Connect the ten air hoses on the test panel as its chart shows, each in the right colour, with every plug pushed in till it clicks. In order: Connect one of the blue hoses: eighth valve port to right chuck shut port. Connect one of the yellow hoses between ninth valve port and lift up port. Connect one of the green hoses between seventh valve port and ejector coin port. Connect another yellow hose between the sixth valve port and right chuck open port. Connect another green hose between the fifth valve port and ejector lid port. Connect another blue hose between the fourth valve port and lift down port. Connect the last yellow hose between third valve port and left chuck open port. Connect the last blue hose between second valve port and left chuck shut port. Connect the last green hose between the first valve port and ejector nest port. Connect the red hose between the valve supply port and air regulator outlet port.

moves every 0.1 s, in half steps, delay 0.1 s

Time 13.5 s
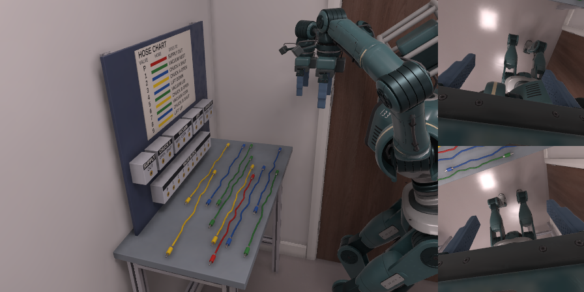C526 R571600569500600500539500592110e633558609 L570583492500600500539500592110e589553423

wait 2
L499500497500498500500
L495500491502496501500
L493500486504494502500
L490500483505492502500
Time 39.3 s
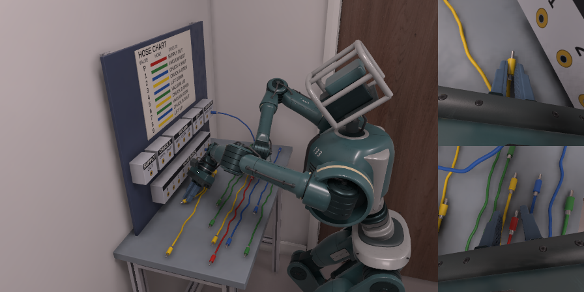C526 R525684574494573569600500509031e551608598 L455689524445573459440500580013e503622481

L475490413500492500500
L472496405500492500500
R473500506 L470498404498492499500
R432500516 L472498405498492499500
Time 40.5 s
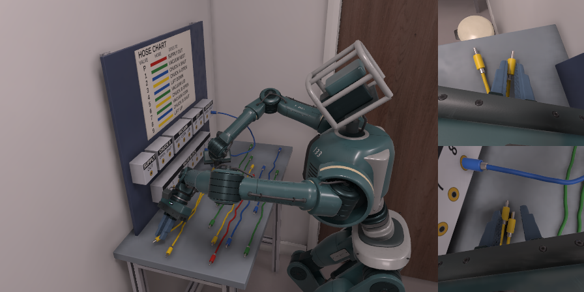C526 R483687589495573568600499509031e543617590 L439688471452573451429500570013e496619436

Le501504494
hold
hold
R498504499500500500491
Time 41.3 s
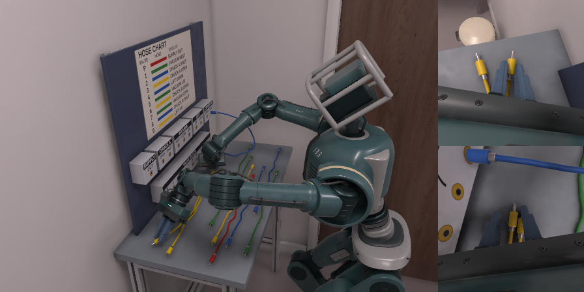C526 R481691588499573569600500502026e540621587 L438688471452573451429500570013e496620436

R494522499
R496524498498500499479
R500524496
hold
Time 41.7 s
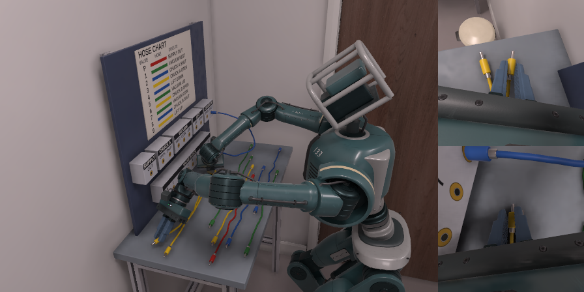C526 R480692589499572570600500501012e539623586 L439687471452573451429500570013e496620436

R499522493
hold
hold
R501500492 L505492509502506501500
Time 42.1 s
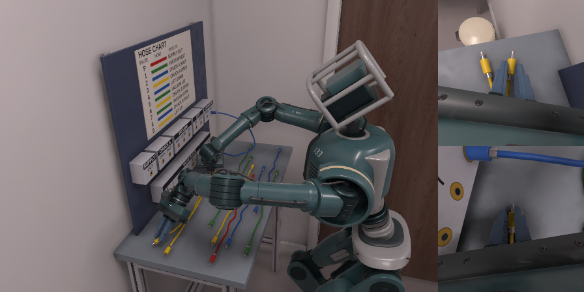C526 R480692589500571570600500501012e539623586 L439687471452573451429500570013e496620436

R504478491 L512482516506510501500
R508448492 L520474524506514501500
R514422493500498500500 L527470529506516501500
R525408493499496502500 L528470536508516501500
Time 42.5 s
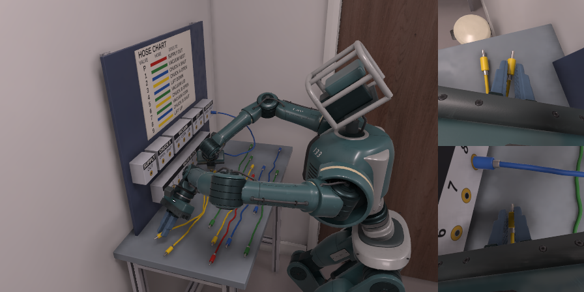C526 R481683587498573568600500502012e542617588 L443683475447574459436497577013e497616432

R537400496498492504500 L530468542508518501500
R546400500497490503500 L534466548508518501500
R551404507496486505500 L536464553508520501500
R557410514495482507500e576440551 L534464557508520501500
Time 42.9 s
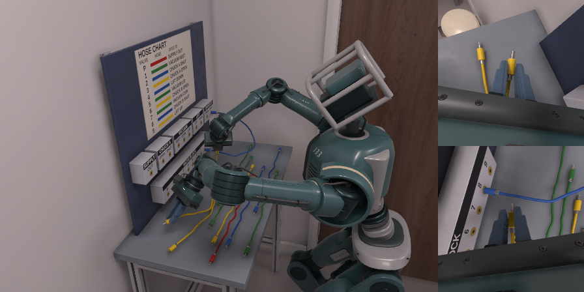C526 R490662587491574566599504510012e553603596 L450676485441576471447491584013e498612431

R562414523494480508500 L535460559508522501500
R564422533494478508500 L536458562510522502500
R566428544492476508500 L537458564510522502500
R567438556492474509500 L536458566510522502500e507474518
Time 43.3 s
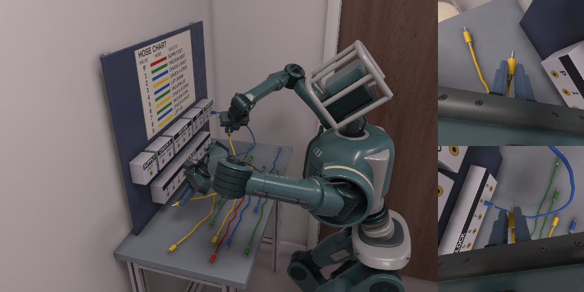C526 R504645594475576559596511526012e574595610 L458667498437576486461484591013e500608433

R566448564493474510500 L536458568510522502500
R561462575493472512500 L535456570510522502500
R555476583491470511500 L534458572510524502500
R549490592491470511500 L532456575510524502500
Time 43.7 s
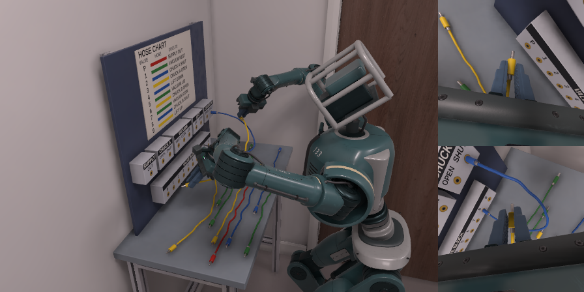C526 R517636609457577547587522545012e602606625 L465658513434575503477477595013e501603438

R540504594493470512500 L532456575508522501500
R521522590493468512500 L532458575508522501500
R507540584490468513500 L532458577510522502500
R488556576490470513500 L530458581510522502500
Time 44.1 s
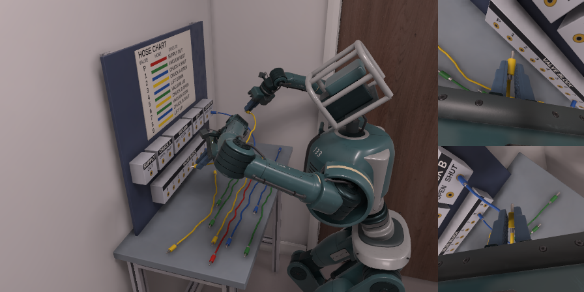C526 R523640627441575530572533561012e623626629 L473648529435574518494471595013e502600445

R475568568493470512500 L527460582508520501500
R460580557493470512500 L527462584508520501500e510486546
R453584543493470512500 L525466581510520502500
R449578526493472512500 L525468581510520502500
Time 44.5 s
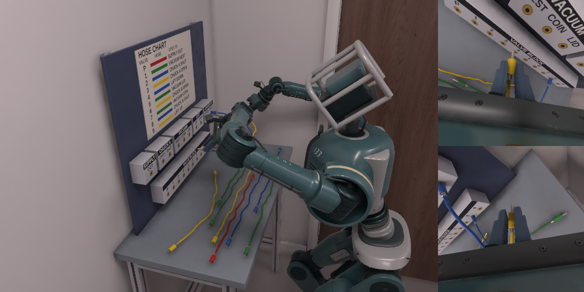C526 R516656640430570511554543573012e628633629 L479640547438571532508465593013e504598455

R448570508493474512500 L522472580508518501500
R449562493493476510500 L520474579506516501500
R450554480494476508500 L516476577505516502500
R454542466494478508500 L512480571507514503500
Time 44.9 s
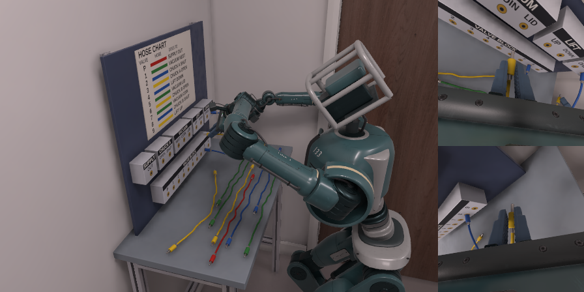C526 R505670640424565494536550579012e621632630 L483634564442569543520461590013e506598466

R457532453495484507500 L509486565508512501500
R459520429497490503500 L505494559506512501500
R458510407e456478500 L498500554504510502500
R460504402e459476499 L491506544504508502500
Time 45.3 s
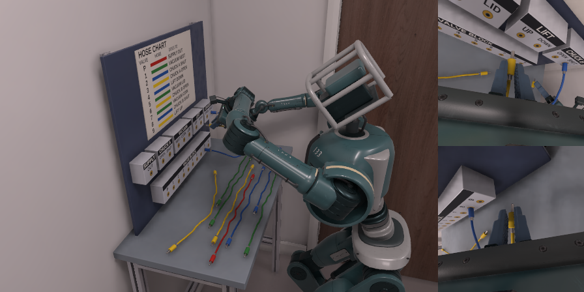C526 R496675626423562486528553580012e612629631 L484632577445567550528458586013e508601475

R463500405e457484499 L487514536504506502500
R470504424 L478526525
R478502445 L474532515
R489502471 L482522505
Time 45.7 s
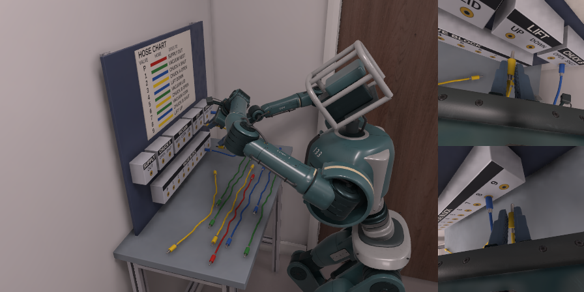C526 R489675609423562486528553580011e604626631 L480637583446566553530457585013e508605479

hold
R500500500
R500500500
L500500500
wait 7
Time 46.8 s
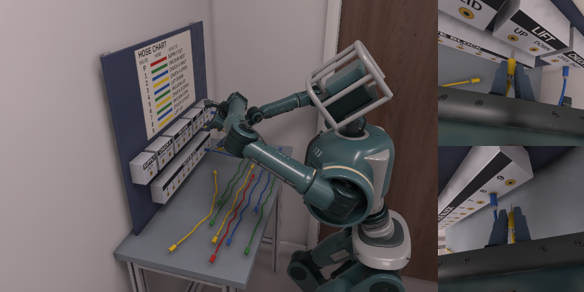C526 R489676608423562486528553580011e603626631 L479638583446566553530456585013e508606479

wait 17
R494496508501494503500 L494502499500502500500
R487492519503488508500 L485502500
R483490523503486508500 L478502501500502500500
R480492522501488507500 L479502504
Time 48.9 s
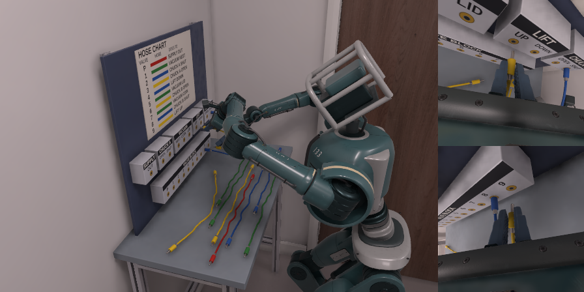C526 R487674611422559482521553582011e603627631 L476638583447566553531457584013e507607479

R476494516500492504500 L481502505
R475498511 L480500506
R476498509502500501500 L478500506
R476498509 L476500505
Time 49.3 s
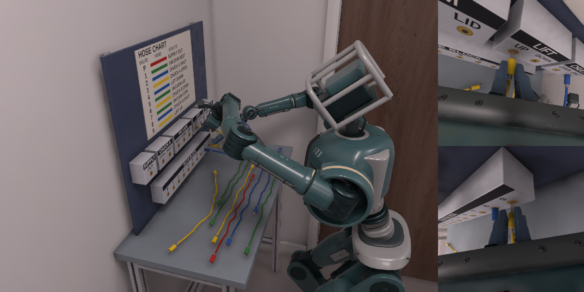C526 R481674614421558479516552584011e599629630 L472638584447566554532457584013e507608480

R475496511500504504500 L468500503502498505500
R475494511501504507500 L464498502503496508500
R475492511503504508500 L461498500503496508500
R477496507502504505500 L456496500503494508500
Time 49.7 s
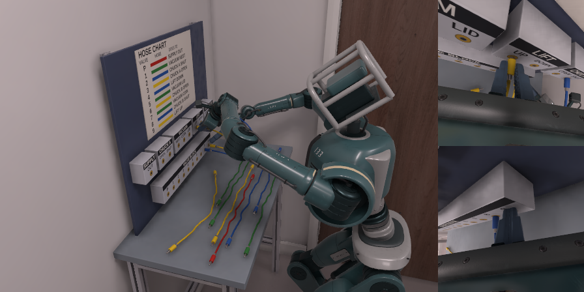C526 R480673616420556481517552583000e597629630 L470638585446565554532457584013e507610481

R496504500500500500500 L496504500500500500500
hold
hold
R494504499500500500500
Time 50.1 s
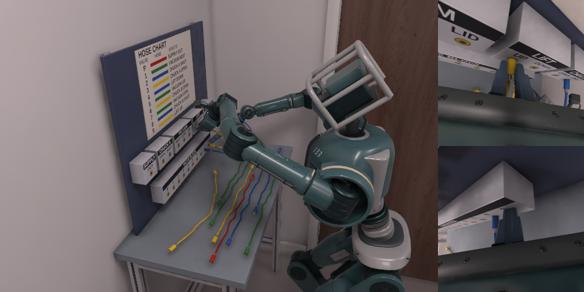C526 R480673616420557480517552583000e597629630 L470638585446564554533456584013e507609481

hold
R492504499500500500527
R496504498499502497500
R504504495498506495500
R513510499498512490500
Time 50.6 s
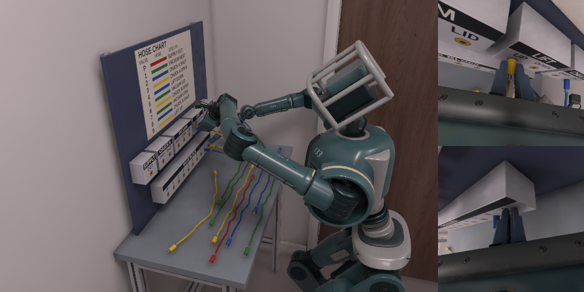C526 R480672615420557481518553583012e597628630 L470638585446564555533456584013e507609481

R517506492498514490500
R511508490498510490500
R504514491
R500516491
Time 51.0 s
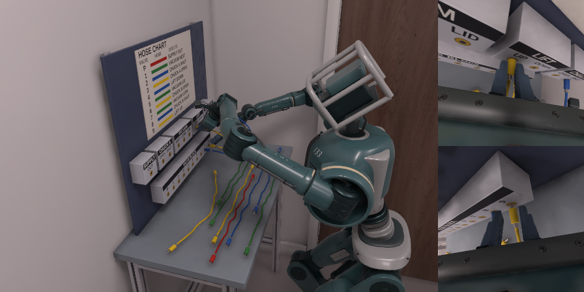C526 R482675613423562486528553580027e598626630 L470639585446564555533456584013e507609481

R497514492
R498510495
hold
hold
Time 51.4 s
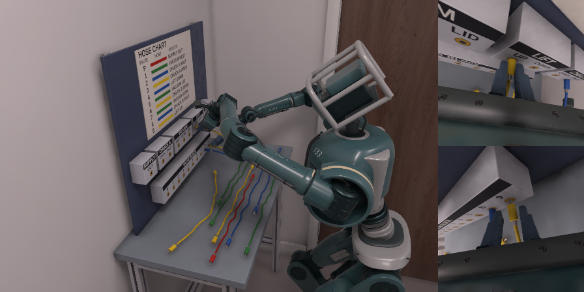C526 R482676612423562485527553580027e597626630 L470639585446564555533456584013e507609481

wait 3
R499502502
hold
R499502502
hold
hold
R500498500500502500493
R502496501500502500473
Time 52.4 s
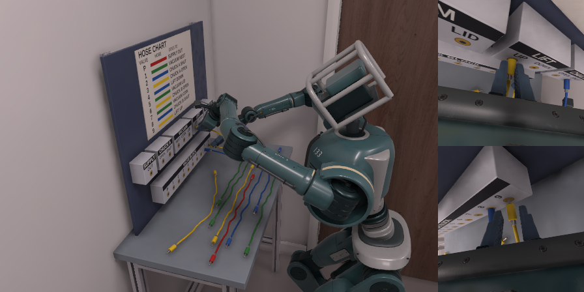C526 R482677612423562486528553580027e597626630 L470639585446564554533456584012e507609481

R502498501
hold
hold
hold
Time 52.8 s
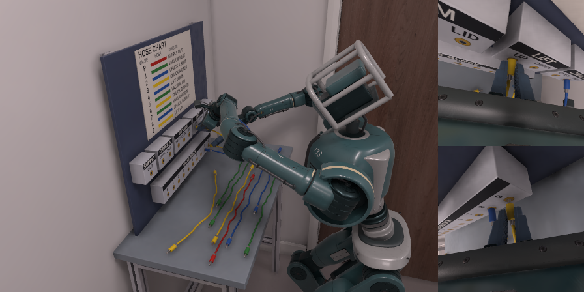C526 R483676612423562486528553580013e598626630 L470639585446564554533456584012e507609481

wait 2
R489498504
R481496509500502500500
R473492512501504503500
R469490515503506508500
R471490516
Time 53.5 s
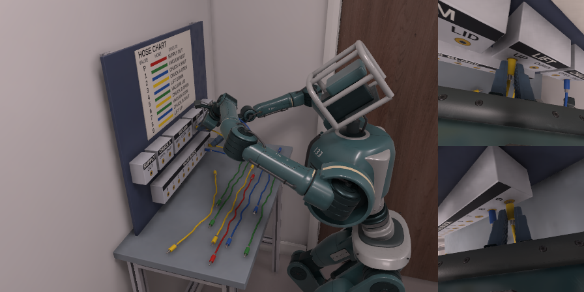C526 R481676613424563487529553580013e595625629 L470639585446564554533456584012e507609481

hold
R485496509501502503500
R494500504498498499500
R495502502
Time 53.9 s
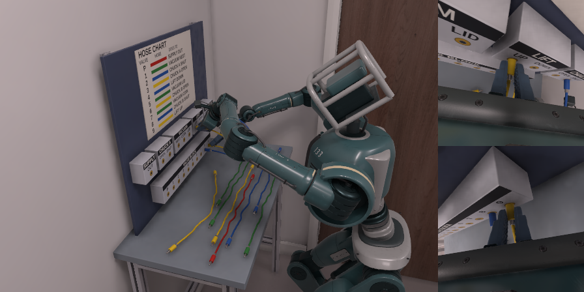C526 R481676613424563486529552580013e595626630 L470639585446564554533456584012e507609481

R493502501500500500500
hold
hold
hold
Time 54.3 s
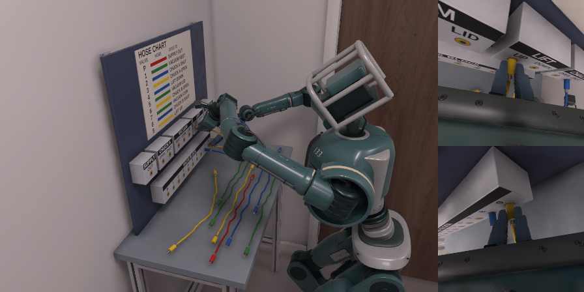C526 R481676613424564485529553580013e595626630 L470639585446564554533456584012e507609481

R497502501 L497502501500500500500
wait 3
R500502500
hold
L500502500
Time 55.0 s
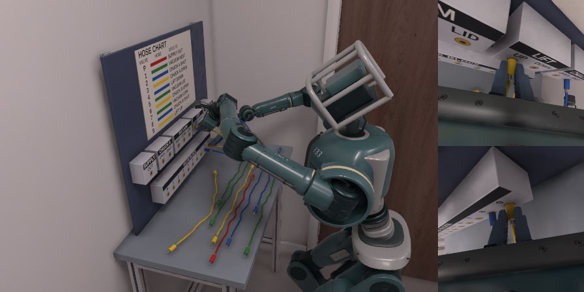C526 R481676613424563486529553580013e596626630 L470639585446564554533456584012e507609481

hold
R500500500500500500500 L500500500
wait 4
R500500500500500500510 L500500500500500500510
hold
hold
